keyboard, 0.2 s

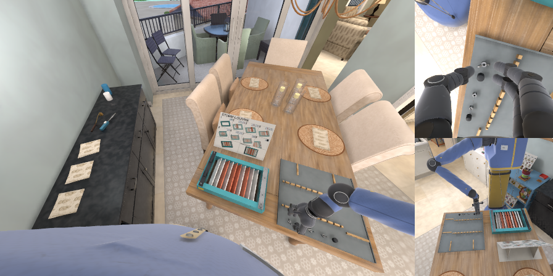R 485 910 168, 0 100 0, 19 0 98, 39, tips 0 -31 177, 15 30 178, -15 30 178. Base. Camera 975, 0 76 65, 100 1 0

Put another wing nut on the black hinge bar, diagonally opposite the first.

> d3 f7 s1 e1 x1
